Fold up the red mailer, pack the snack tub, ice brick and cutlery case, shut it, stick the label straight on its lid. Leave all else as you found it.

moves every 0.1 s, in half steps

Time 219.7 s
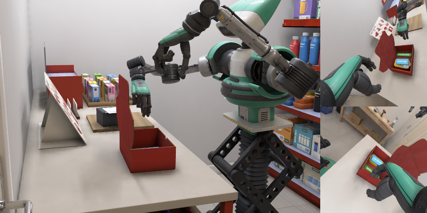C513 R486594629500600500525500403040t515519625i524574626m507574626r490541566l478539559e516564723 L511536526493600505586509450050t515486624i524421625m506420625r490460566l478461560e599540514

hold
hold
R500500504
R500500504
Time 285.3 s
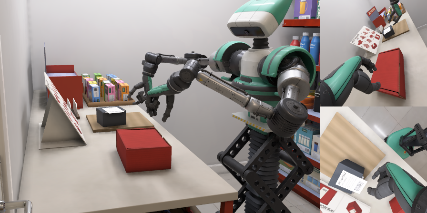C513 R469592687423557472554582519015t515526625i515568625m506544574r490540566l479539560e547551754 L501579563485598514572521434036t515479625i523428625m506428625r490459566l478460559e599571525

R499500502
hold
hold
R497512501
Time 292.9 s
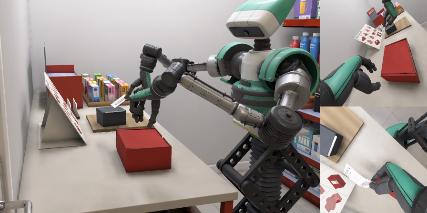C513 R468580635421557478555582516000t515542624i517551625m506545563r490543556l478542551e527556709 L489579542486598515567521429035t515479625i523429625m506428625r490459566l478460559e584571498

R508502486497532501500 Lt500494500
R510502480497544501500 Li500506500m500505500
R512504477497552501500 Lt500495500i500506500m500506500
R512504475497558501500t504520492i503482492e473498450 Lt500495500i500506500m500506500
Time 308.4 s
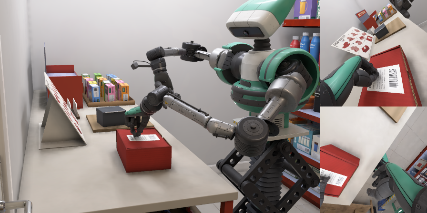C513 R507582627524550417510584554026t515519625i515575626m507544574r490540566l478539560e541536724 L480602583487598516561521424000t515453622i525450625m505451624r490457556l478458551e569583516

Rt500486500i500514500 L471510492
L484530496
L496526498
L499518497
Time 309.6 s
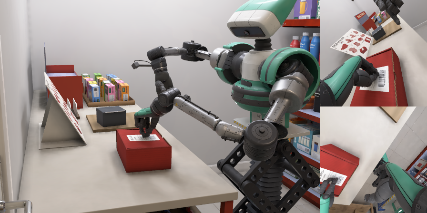C513 R508582627524550417510584554047t515505625i515589626m507544574r490540566l478539560e541536724 L489604585485598517561522424000t515452622i525450625m505451624r490457556l478458551e575586512

L502504501
R498500499 L506492502e496490494
L525486508
L541490510
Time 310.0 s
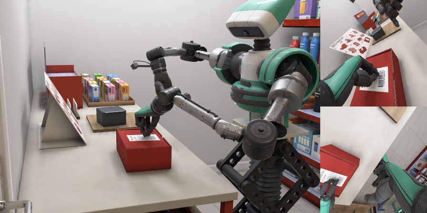C513 R507582627524550417510584554047t515505625i515589626m507544574r490540566l478539560e541536724 L491603586487598516561521424000t515452622i525450625m505451624r490457556l478458551e575585511

L537514509
L520530504
L506526500500500500500
L503518499
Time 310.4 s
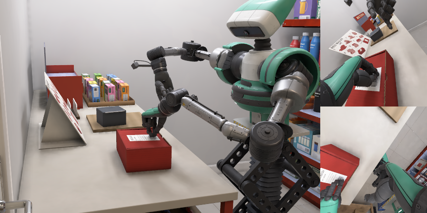C513 R508582627524550417510584554047t515505625i515589626m507544574r490540566l478539560e541536724 L496604587486598517561522424000t515452622i525450625m505451624r490457556l478458551e579586509

L502504501
L502492501
L502490501
L500490500i496510496
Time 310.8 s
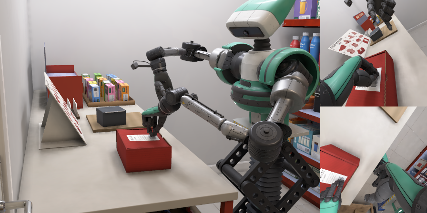C513 R507582627524550417510584554047t515505625i515589626m507544574r490540566l478539560e541536724 L496603587487598516561521424000t515452622i525450625m505451624r490457556l478458551e578586509

hold
hold
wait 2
R502500501
Lt501494497i498506498m500504498r499499498l500499498
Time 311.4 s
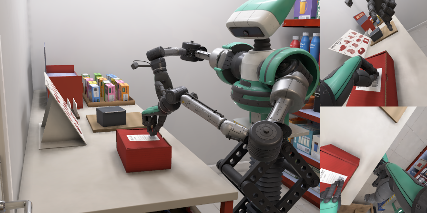C513 R507582627524550417510584554047t515505625i515589626m507544574r490540566l478539560e541536724 L496603587487598516561521424000t515452622i524450625m505451624r490457556l478458551e578585509

R502498501 Lt500503500i500502499m501500500
Lt499503500i500501499m501499500r499500500l500500501
Lt500502500i500501500r500501503l501502503
Lr500501504l501502504
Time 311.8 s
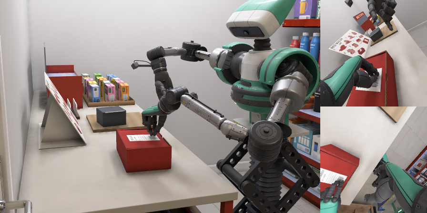C513 R508582627524550417510584554047t515505625i515589626m507544574r490540566l478539560e541536724 L496603587487598516561521424000t515455622i525449626m506450625r489457556l478458551e578585509

L502480496t499505501i500498501m500496502r501501502
L503444488500498500500t499519503i502484503m500481504r501502503l501502502
L508422464498496499500t499535502i503467502m500469502r500501503l501502503
L519428432495494496500t500535500i501469500m500471499l501502503
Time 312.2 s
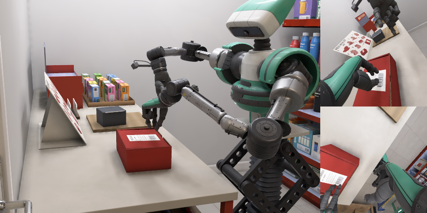C513 R508582627524550417510584554047t515505625i515589626m507544574r490540566l478539560e541536724 L497593584487598516562520425026t514474625i526434629m506431628r490459561l479461555e577582507

R503500499 L527440407494490493500t500523499i499477498m500478498r500500502l500501503
L529448397492490493500t500510499i497488496r500500502
L527450397493490491500r500500502
L527452397493490491500i499498499m500499500r500500502l500499501
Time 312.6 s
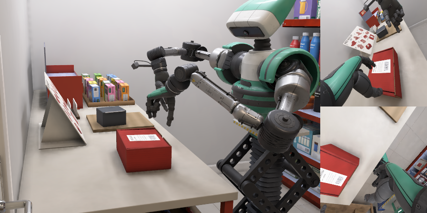C513 R508582627524550417510584554047t515505625i515589626m507544574r490540566l478539560e541536724 L502583566490599511568515428070t515496624i525411626m506410626r490459563l479462558e585574498

L528454401492490493500t500499500m501501499r500500502
L525458407492490493500r500500502l500499501
L522462420494492493500
L518468434495494496500r500501501
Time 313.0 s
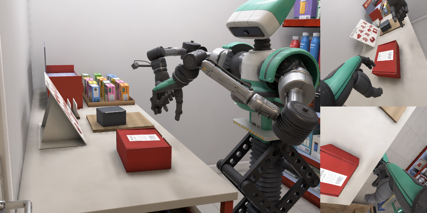C513 R508582627524550417510584554047t515505625i515589626m507544574r490540566l478539560e541536724 L508573544495600505574507433070t515496624i524410626m507411625r490459566l478461559e593566492

L512480455497496497500l501500501
hold
L500498496
hold
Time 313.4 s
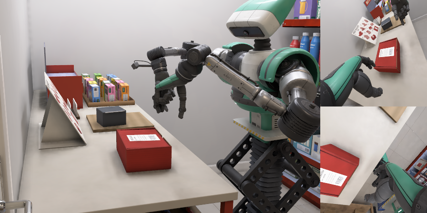C513 R508582627524550417510584554047t515505625i515589626m507544574r490540566l478539560e541536724 L510570539496600504575506434070t515496624i524410626m507411625r490460566l479461560e595564491

hold
hold
hold
hold
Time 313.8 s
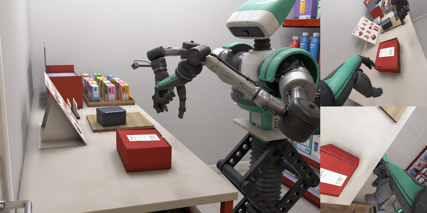C513 R508582627524550417510584554047t515505625i515589626m507544574r490540566l478539560e541536724 L510570539496600504575506434070t515496624i524410626m507411625r490460566l479461560e595564491

hold
hold
hold
hold
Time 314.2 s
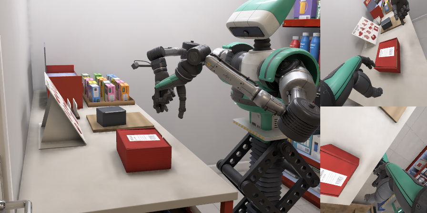C513 R508582627524550417510584554047t515505625i515589626m507544574r490540566l478539560e541536724 L510570539496600504575506434070t515496624i524410626m507411625r490460566l479461560e595564491

done
